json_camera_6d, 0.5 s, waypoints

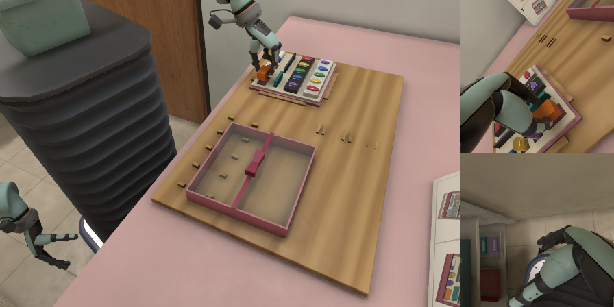R -410 249 738, 89 33 31, -42 85 33, 81, tips 13 -10 103, 18 89 104, 3 90 105. L 85 -209 719, 2 67 74, -89 -33 32, 10, tips 12 -23 104, 13 -53 105, 6 -38 53. Base. Camera 1255, -2 -67 -74
{"right": {"position": [-0.410, 0.249, 0.738], "rotation": [0.155, 0.421, -0.893, -0.423, 0.846, 0.326], "gripper": 0.081, "thumb": [0.013, -0.010, 0.103], "index": [0.018, 0.089, 0.104], "middle": [0.003, 0.090, 0.105]}, "left": {"position": [0.085, -0.209, 0.719], "rotation": [-0.458, 0.666, -0.589, -0.889, -0.327, 0.321], "gripper": 0.010, "thumb": [0.012, -0.023, 0.104], "index": [0.013, -0.053, 0.105], "middle": [0.006, -0.038, 0.053]}, "base": [0.000, 0.000, 0.000]}

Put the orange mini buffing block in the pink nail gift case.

{"right": {"position": [-0.410, 0.249, 0.738], "rotation": [0.155, 0.423, -0.893, -0.423, 0.845, 0.327], "gripper": 0.081, "thumb": [0.013, -0.010, 0.103], "index": [0.018, 0.089, 0.104], "middle": [0.003, 0.090, 0.105]}, "left": {"position": [0.085, -0.199, 0.728], "rotation": [-0.454, 0.652, -0.608, -0.891, -0.314, 0.328], "gripper": 0.000, "thumb": [0.014, -0.034, 0.101], "index": [0.014, -0.043, 0.102], "middle": [0.006, -0.038, 0.053]}, "base": [0.000, 0.000, 0.000]}
